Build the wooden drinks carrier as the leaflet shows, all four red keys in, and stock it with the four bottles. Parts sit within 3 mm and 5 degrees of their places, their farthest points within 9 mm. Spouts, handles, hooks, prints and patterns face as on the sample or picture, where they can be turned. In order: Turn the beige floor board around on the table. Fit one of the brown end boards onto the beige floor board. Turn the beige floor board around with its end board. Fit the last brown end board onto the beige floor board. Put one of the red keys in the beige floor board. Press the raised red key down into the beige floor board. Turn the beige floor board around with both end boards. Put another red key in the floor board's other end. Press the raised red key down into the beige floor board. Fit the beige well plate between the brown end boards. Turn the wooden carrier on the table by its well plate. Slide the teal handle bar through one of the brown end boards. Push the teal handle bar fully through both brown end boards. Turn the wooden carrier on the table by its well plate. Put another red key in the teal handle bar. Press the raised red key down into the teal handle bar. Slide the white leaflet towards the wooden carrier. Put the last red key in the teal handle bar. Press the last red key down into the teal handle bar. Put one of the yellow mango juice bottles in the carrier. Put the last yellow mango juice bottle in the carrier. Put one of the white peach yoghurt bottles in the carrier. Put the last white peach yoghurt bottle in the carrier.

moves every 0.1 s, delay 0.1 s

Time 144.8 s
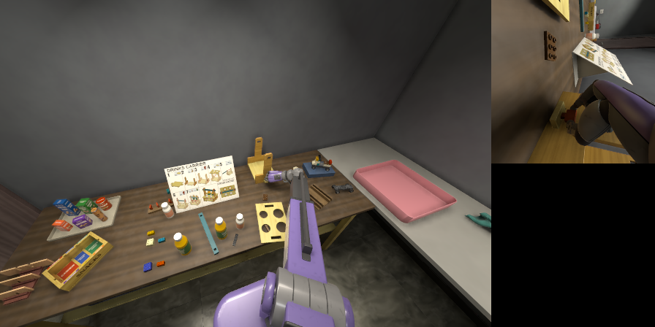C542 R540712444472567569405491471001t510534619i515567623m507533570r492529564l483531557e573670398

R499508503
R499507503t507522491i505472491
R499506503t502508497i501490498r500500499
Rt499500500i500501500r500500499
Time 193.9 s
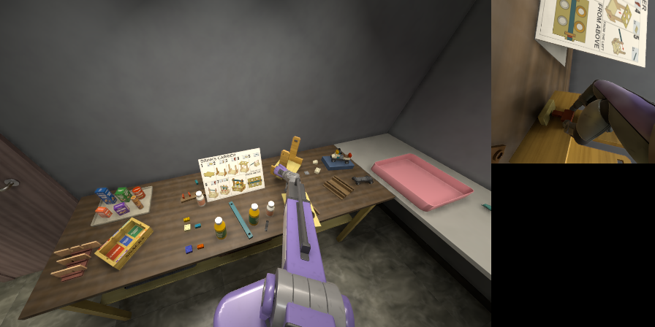C542 R562707453537564568417490554003t515531621i515565622m507533570r492529564l483531557e562666384

R502503499
R502502499500500499500
R501502499499500497500
R499503501498500496500t505531485
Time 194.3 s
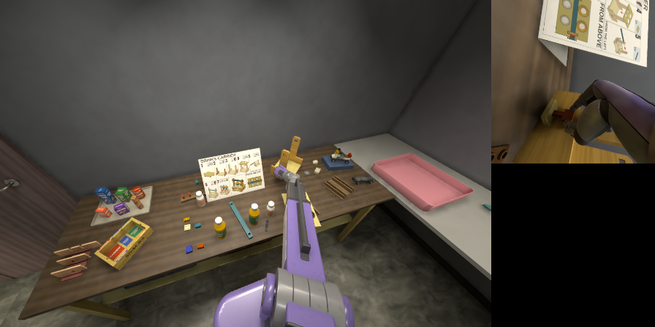C542 R563709453537564568417491554002t514532620i515566623m507533570r492529564l483531557e563668384

R498504502497500495500
R498505502497500496500
hold
hold
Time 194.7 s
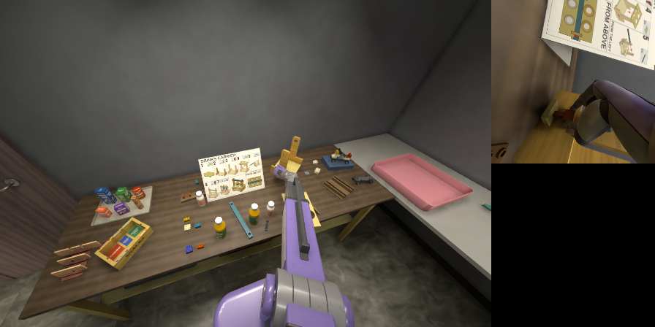C542 R559707455540564566416497554002t512533620i515566623m507533570r492529564l483531557e559665386

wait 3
Rt509530485
hold
hold
R501502501
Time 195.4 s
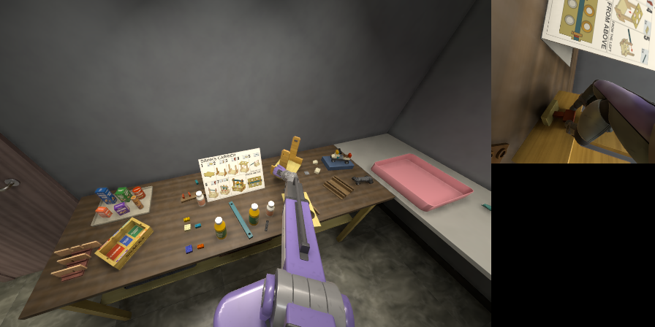C542 R559707455540564566416497554002t512533620i515566623m507533570r492529564l483531557e559664387

R501499500
R501497500
R501496500
hold
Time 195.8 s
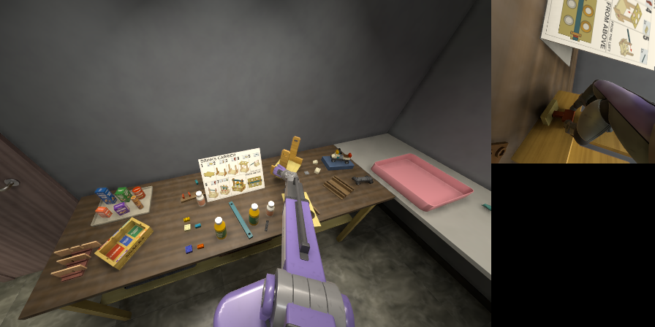C542 R559706455540564566416497554002t514532620i515566623m507533570r492529564l483531557e559664386

R500498500
hold
hold
hold
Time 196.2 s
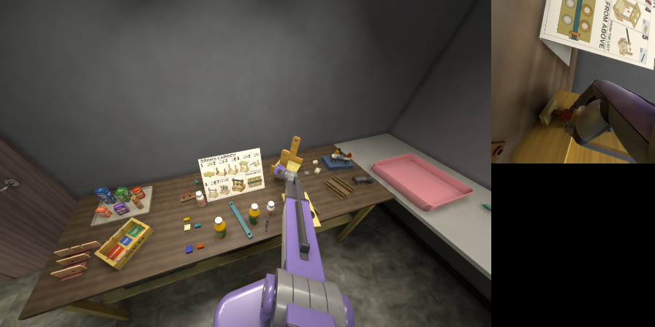C542 R562708454541564565416498555002t517532621i515566622m507533570r492529564l483531557e561665385

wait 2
R500497498501501502500
R500493496503502505500
R499486494503502506500
R498481494502502504500
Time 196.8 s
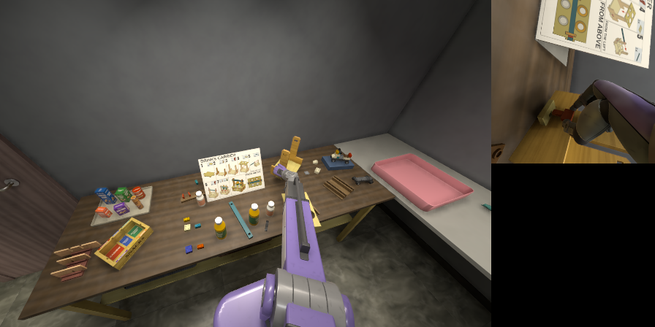C542 R562706453539564566417493556002t517532621i515566622m507533570r492529564l483531557e561665384

R497479495501501502500
R497482496
R499488497
hold
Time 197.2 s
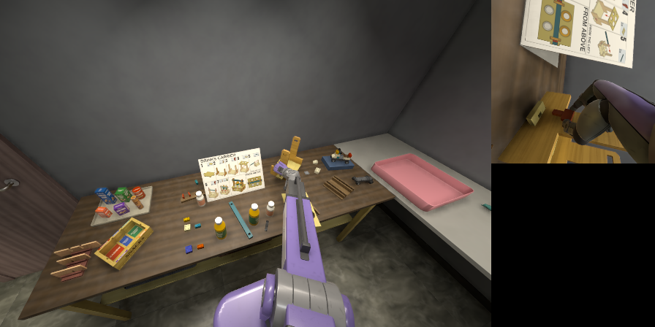C542 R561699451538564566418490557002t517532621i515566622m507533570r492529564l483531557e560660381

hold
Rt502531485
hold
hold
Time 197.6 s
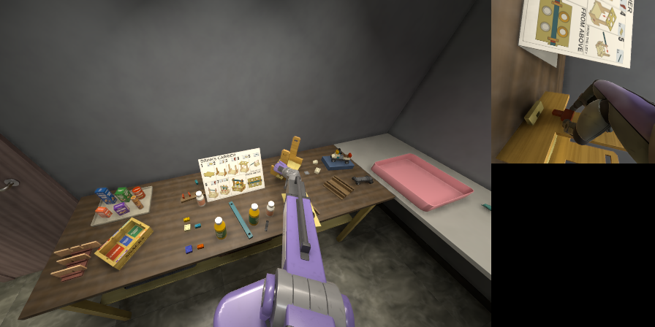C542 R561698451538564566418490557002t516532621i515566622m507533570r492529564l483531557e560659381

hold
R494496490500498497500
R489494483499496494500
R490499485499495493500
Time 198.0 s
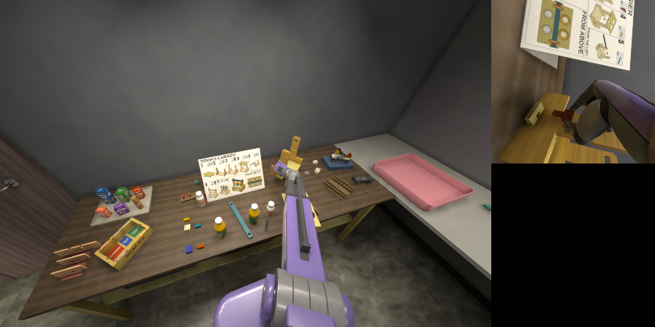C542 R559698449539564567417492555003t515532621i515566622m507533570r492529564l483531557e560658380

R497507495499496494500
R504514506499497496500
R509516513
R511515515
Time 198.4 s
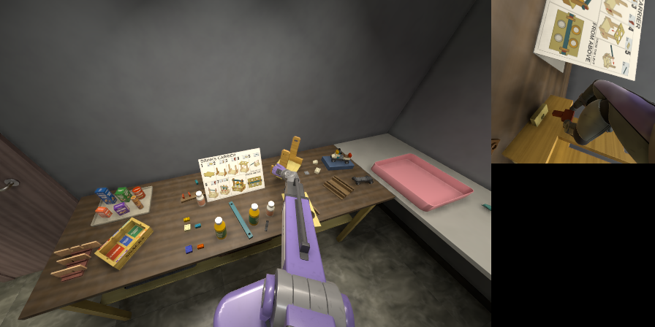C542 R559701448540562568414499551003t515532621i515566622m507533570r492529564l483531557e558659378

R510513513
R506507507
R502503503
hold
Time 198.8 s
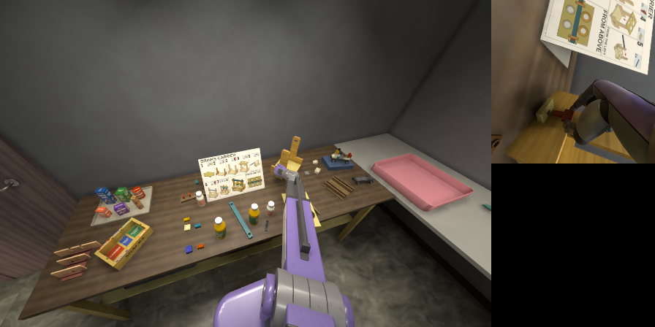C542 R562705453540562568414499551003t515532621i515566622m507533570r492529564l483531557e561664383

R500499499
hold
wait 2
R501501500501501504500
R502502501503501507500
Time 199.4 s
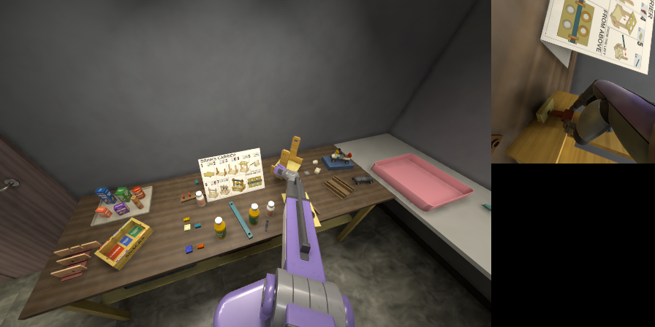C542 R562705453540562568414499551003t515532621i515566622m507533570r492529564l483531557e561664383

R503503501504501509500
R502503500503500508500
R502504500502500506500
R502504501
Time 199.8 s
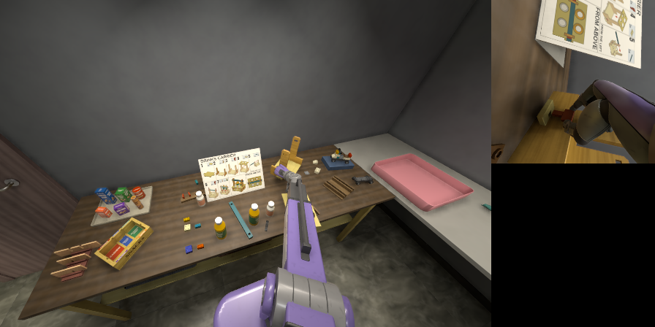C542 R562707453533563570415487552003t515532621i515566622m507533570r492529564l483531557e564667383

R502504501
R501504499
R502503498
R503501498
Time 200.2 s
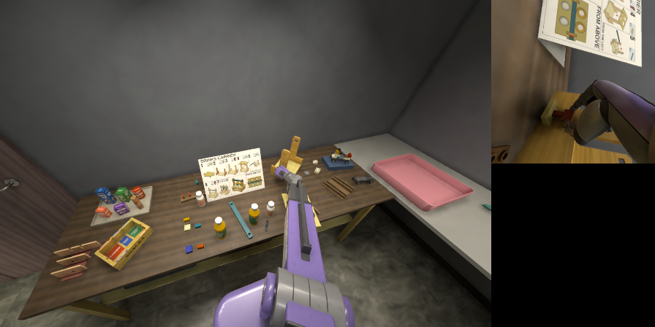C542 R563709453533563570416486552003t515532621i515566622m507533570r492529564l483531557e565669383

R503500498500500499500
R501500499499500498500
R498501501497500496500
R497501502496501494500
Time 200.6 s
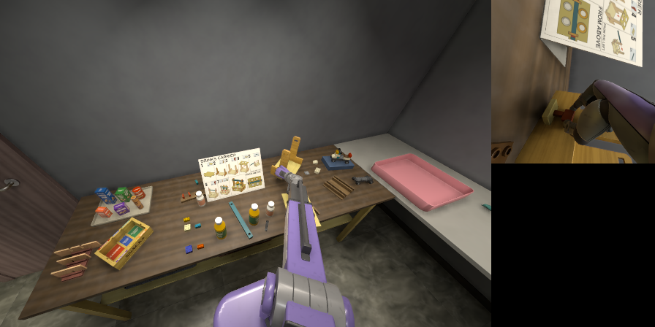C542 R564709453533563570415488552002t515532621i515566622m507533570r492529564l483531557e566669383

R497502502496501494500
R497503502497501495500
hold
hold
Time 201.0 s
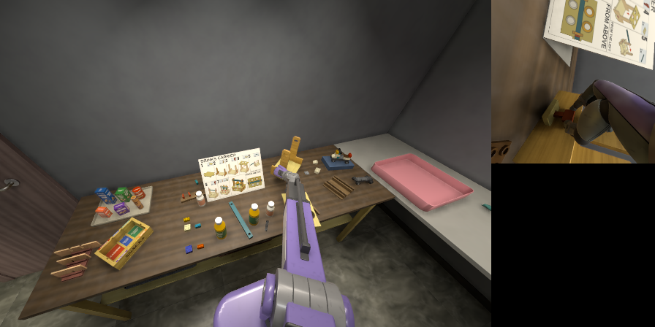C542 R563710454539564567415496553002t514532621i515566622m507533570r492529564l483531557e563667385

Rt507530485
hold
hold
hold
hold
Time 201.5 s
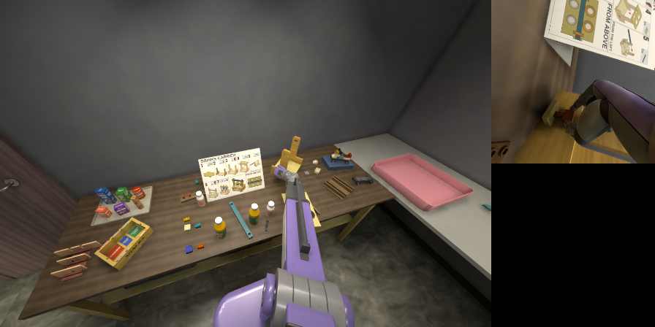C542 R563710454539564567415496553002t514532621i515566622m507533570r492529564l483531557e562667385

R500499500
R500497500
R500496500
hold
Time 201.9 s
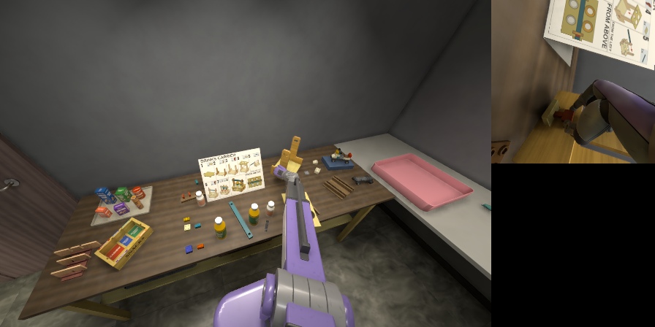C542 R563709454539564566415497553003t515531621i515565622m507533570r492529564l483531557e562667385

R500498499
hold
hold
hold
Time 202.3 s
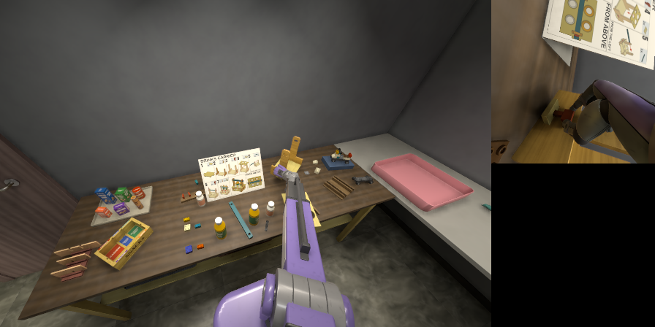C542 R563709454539564566415496553003t517531621i515565622m507533570r492529564l483531557e562667385

hold
R501502499500500502500
R501505499499500504500
R502507499498501505500
R502509500498501504500
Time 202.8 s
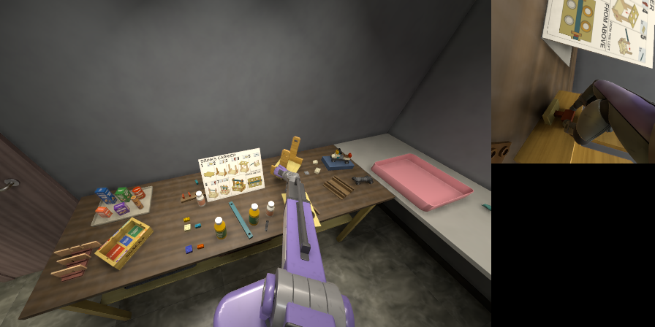C542 R563710454537565566416494553003t516532621i515565622m507533570r492529564l483531557e563667385

R502508501499501503500
hold
R501504501
hold
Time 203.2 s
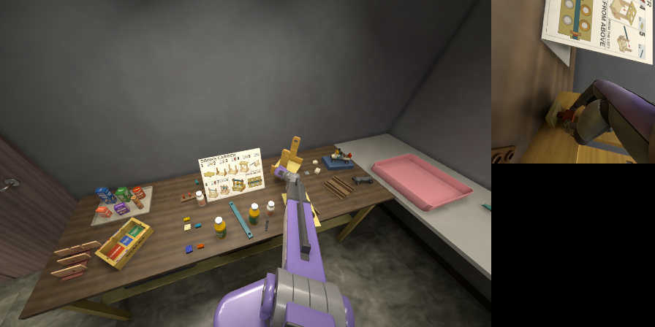C542 R560709455535567565416491554002t514532620i515566622m507533570r492529564l483531557e562666387

hold
R501501501
R501499500t505523490i505473491
Rt501508497i501491498r500500499
R501500500t499500500i500501500r500500501l500500501
Rt499500500r499500500l499500500
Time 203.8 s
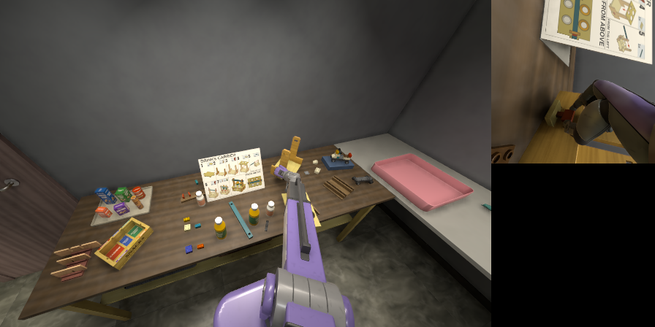C542 R563711454535567565416492554003t515531621i516566623m507533570r492529564l483531557e564668385

Rt499499500i500501500r500500499l501500500
Rr500500499l501500500
R500498500t500497500i500502500l501500500
R500489498t500491500i500507500m500500503r500500503l500499504
R500480497499500498500t501489500i500508500m500501510r499501506l500499506
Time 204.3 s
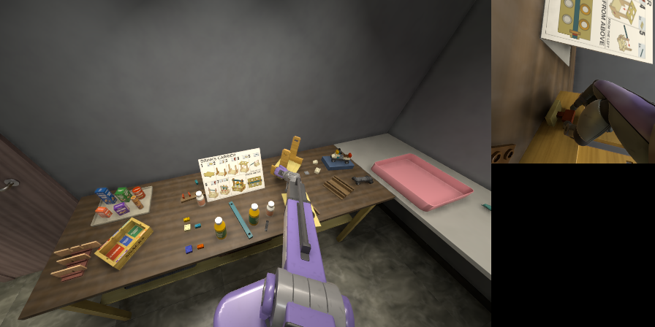C542 R563711454535567565416492554007t514529621i515569623m507533570r492529565l483531556e564668385

R506480493498500494500t501493501i500506500m500501507l500500507
R513486491497501489500t501498501i500501500m500502510
R515492491497502488500t500501501m500502505r500502505l500502508
R513494493497502490500i500498500m500503505
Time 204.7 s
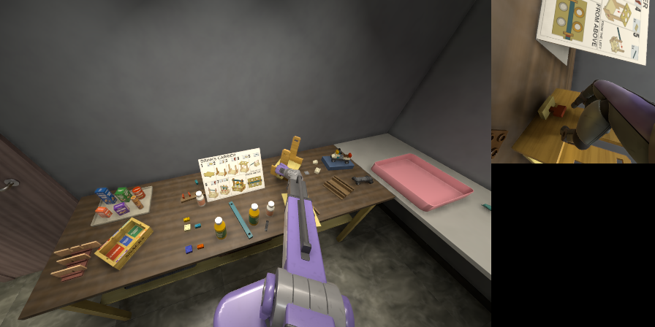C542 R566704452541566563416499555020t515520622i515576623m507534579r492530571l483530563e564661384

R507497496498501494500i500498500m500501503r500501503
R503499498m499501503r500500502
Rr500500502l500501502
Rm500501502l500501502
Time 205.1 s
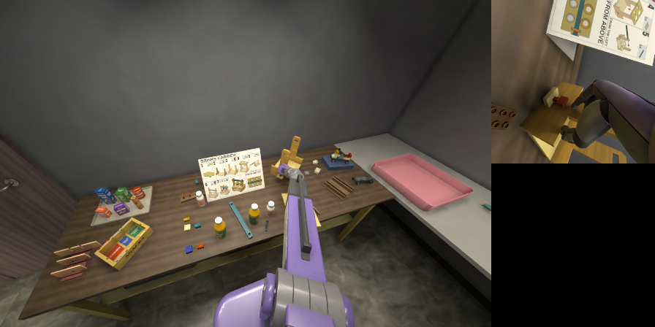C542 R569703450548564560417509556019t515521622i515574623m507536584r492531576l482532569e563659383

hold
hold
Rm500500501l500500501
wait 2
R499506499
R498512498500501500500
R499514499
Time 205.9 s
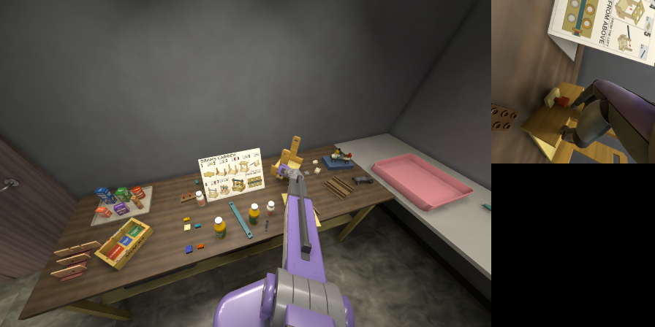C542 R569705450548564560418509556019t515521622i515574623m507537587r492531578l482532570e563659383

R500511500
R501511500
R501513501
hold
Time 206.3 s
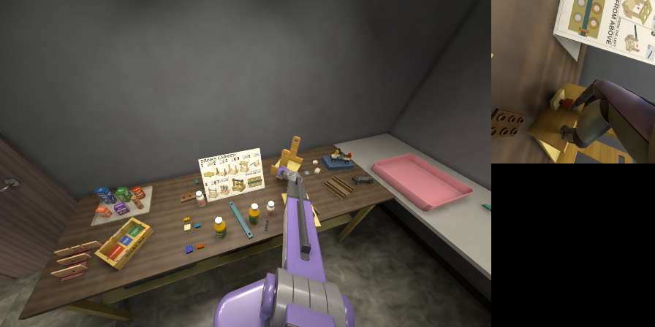C542 R566706451548564561418508556019t515521622i514574623m507537587r492531578l482532570e560661384

hold
hold
Ri502499501
hold
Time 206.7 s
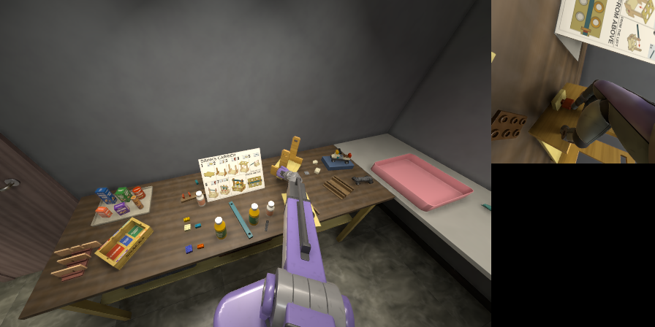C542 R566707452548563561418507556019t515521622i514574623m507537587r492531578l482532570e561662385

hold
hold
hold
R501507501i503499500
R502510502
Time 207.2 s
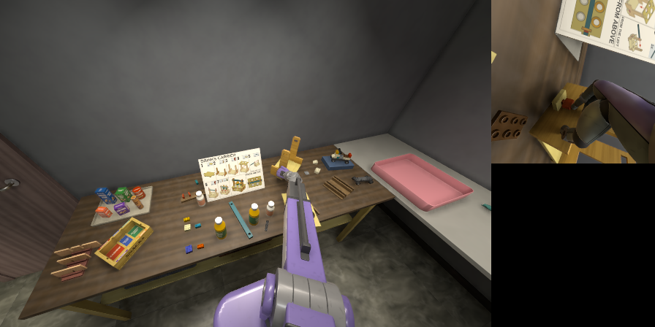C542 R566707451547563561418508556019t515521622i514574623m507537587r492531578l482532570e561662385

Ri503499500
R501506501i503499500
hold
hold
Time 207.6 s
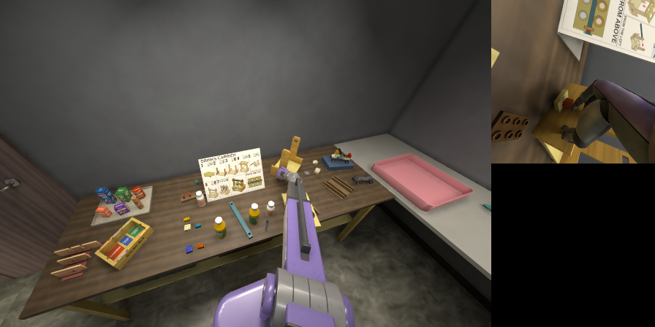C542 R567708452548563561418507556020t515521622i514575623m507537587r492531578l482532570e561664385

Ri504497500
Rt499500500
hold
Ri504496500
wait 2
R501500501
R500493500i505495501
R498487496
R495482491
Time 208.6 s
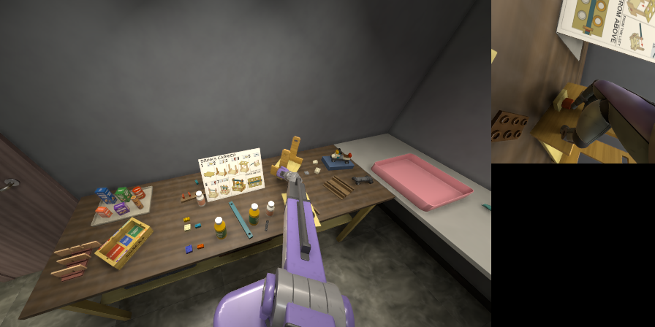C542 R566708452547564561418508556019t515521622i517573623m506537587r492531578l482532570e561662385

R493481489i498502500
R494484490i497503499
R496490494i496503499
hold
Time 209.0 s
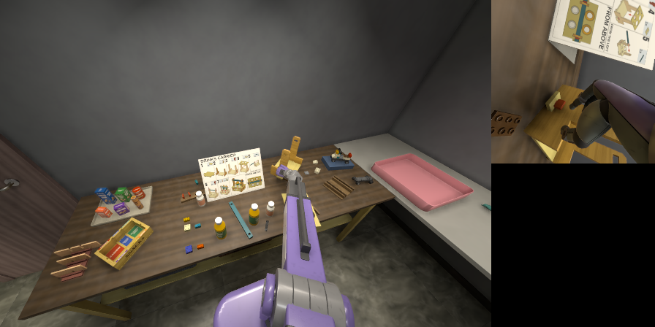C542 R567703447548564560418509557018t515521622i517572623m506537587r492531578l482532570e561659380

R500499499i499501500
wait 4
Rt500499500i500502500
Rt500493501i501509500m499505508
Rt500482502i502519499m498524528
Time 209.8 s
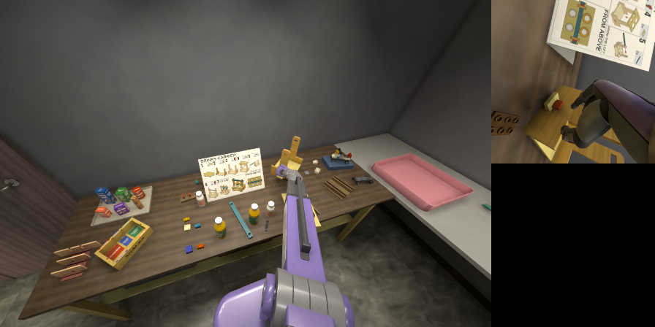C542 R566702446548564560418509557020t515521622i515575623m506537587r492531578l482532570e560658379

Rt501475501i505524497m498544535
Rt501477499i504521496m499558526
Rt500485498i506512497m502542510
Rm502528500
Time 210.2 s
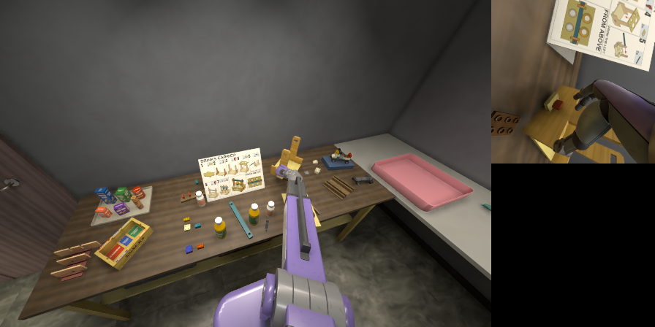C542 R566702446548564560418509557084t515495623i520601620m504587624r492531578l482532570e560658379

hold
hold
R499499497499503503500t500503500i501497501m500495500
R497499494498506507500t500505500i501496501m500494500
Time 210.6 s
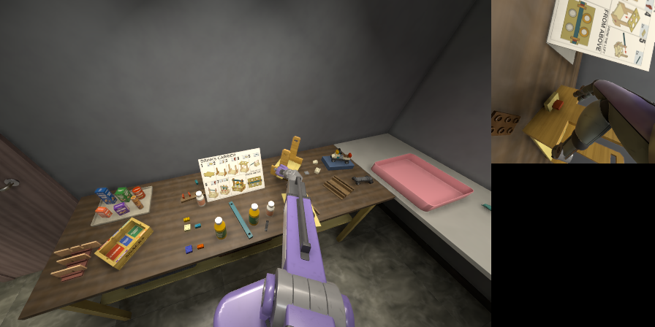C542 R566702446548564560418509557093t514491622i523603619m506605623r492531578l482532570e560658379

R495499491497510510500t500505500
R494498490496513513500t500505500i500498501m500496500
R494497489496514514500i500499501
R493497489496514515500t500501500i500496501m500499500
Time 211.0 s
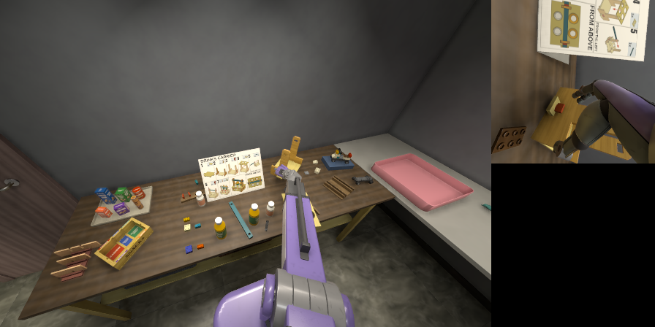C542 R564702443546573550427500568087t515497622i524599620m506598623r492531578l482532570e558656377

R493496489496514514500t500508501i499492502m500496500r500499498l501500499
R492495489496514515500t500501500i500501500m501500500r499500500l501500500
R492494489496514515500i500501500
R493494489495514514500m500501500l500500501
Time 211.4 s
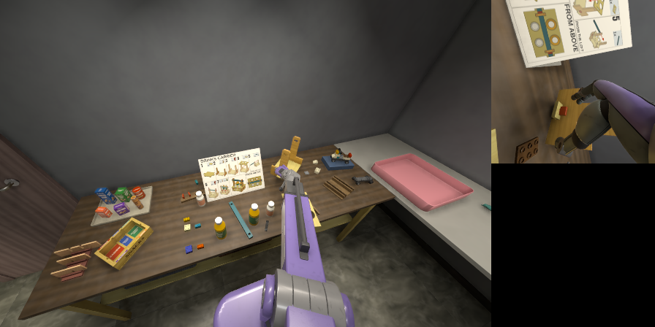C542 R561701438539584538442490581080t515501622i524596621m506596623r491531578l482532570e556654375

R493493490495515514500
R493493490495515514500
R493493489496515514500
R494492489496515514500
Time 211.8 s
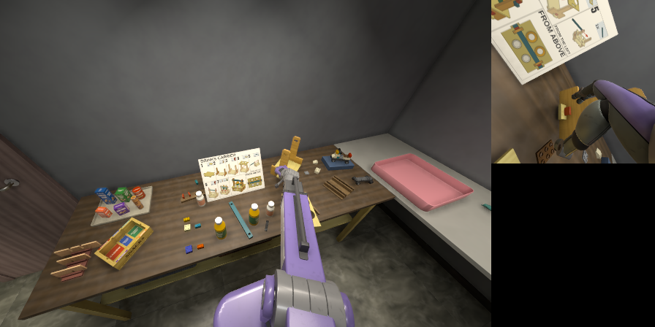C542 R558699434528593525461487591083t515499622i524597621m506596623r491532578l481532570e553650373

R494492490495515514500
R494493490495516513500
R494494490495516513500
R495493490495516512500
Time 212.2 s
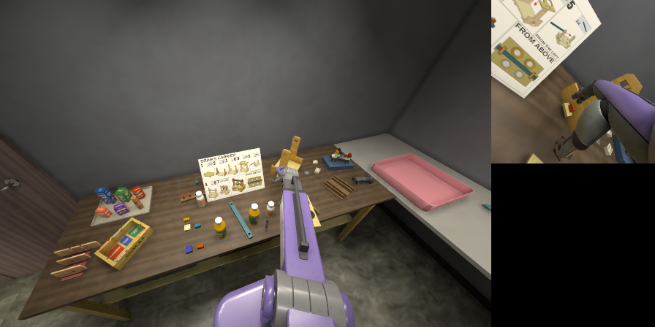C542 R555697429515598515484487598083t515499622i524597621m506596623r491532578l481532570e552646371

R496493490495516512500
R496494489495517512500
R497495489495517511500
R498495490495517510500
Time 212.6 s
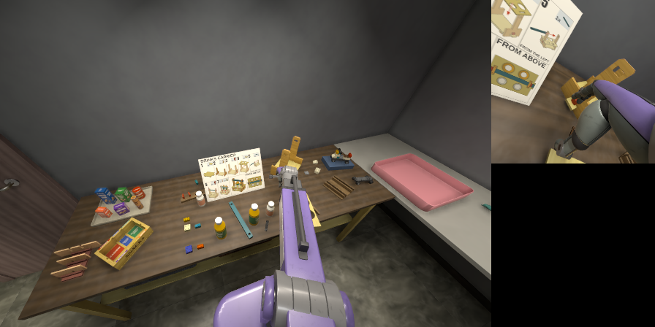C542 R553695425500600507508493599083t515499622i524597621m506596623r491532578l481532570e550643369

R499495490495518510500
R499496490495518509500
R500497490495518509500
R501498490495518508500
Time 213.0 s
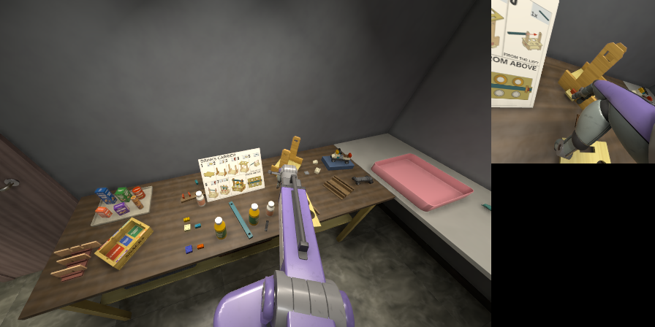C542 R552693421489599502532502595083t515499622i524597621m506596623r491532578l481532570e548640368

R502498489495519508500
R502499489495519507500
R503500489495519506500
R504500490496518505500
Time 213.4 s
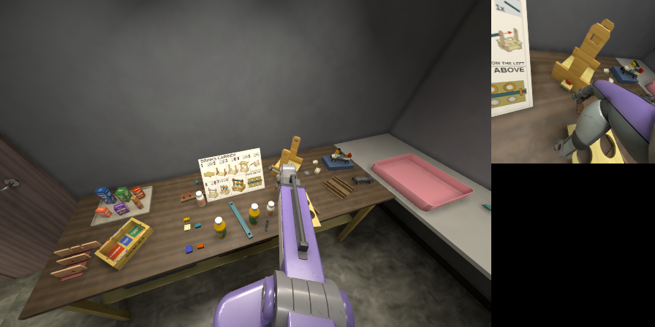C542 R552693417478598500554512583083t515499622i524597621m506596623r491532578l481532570e547638367

R503500493497513503500
hold
hold
hold
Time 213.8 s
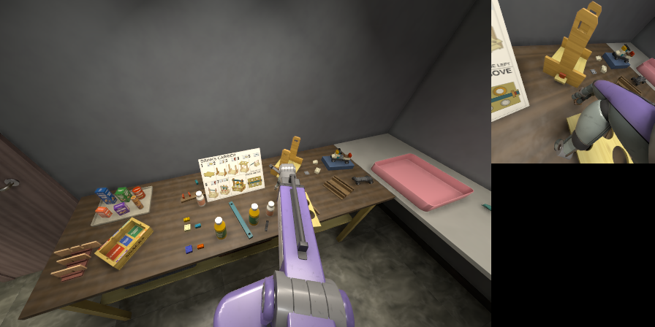C542 R553693415475597500565517574083t515499622i524597621m506596623r491532578l481532570e546637367

R503500496499507501500
R506502492498515503500
R507503489497520503500
R508504489497521503500
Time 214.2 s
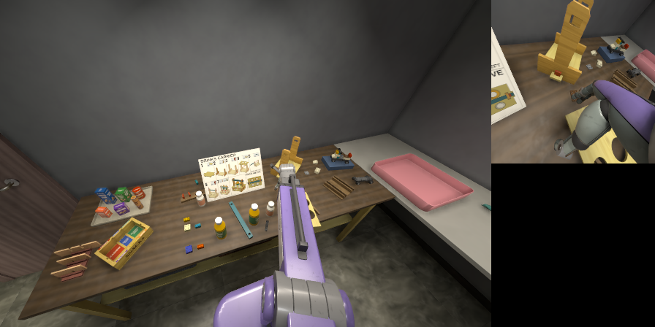C542 R554694413472596502573520565083t515499622i524597621m506596623r491532578l481532570e546637366

R508504488497520502500
R509505488497520501500
R510505488498520500500
R511506488498521499500
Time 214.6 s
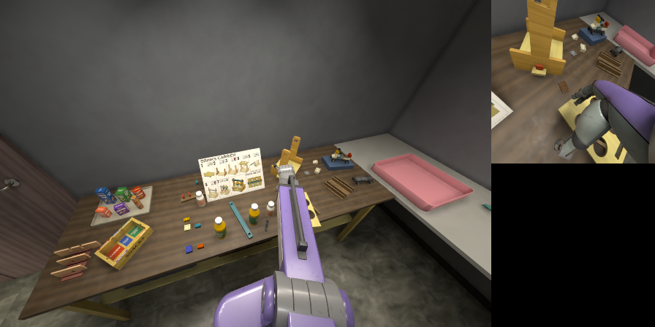C542 R557696408471595507588524541083t515499622i524597621m506596623r491532578l481532570e545638366

R511507488499521499500
R511507488499521498500
R512507487499520497500
R512508487500520497500
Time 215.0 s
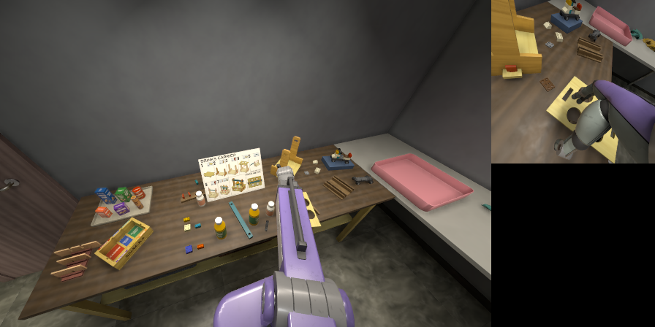C542 R561698404475596513596523514083t515499622i524597621m506596623r491532578l481532570e544640365

R512508487500520496500
R513509487501520495500
R513509486501520494500
R514509486501520494500
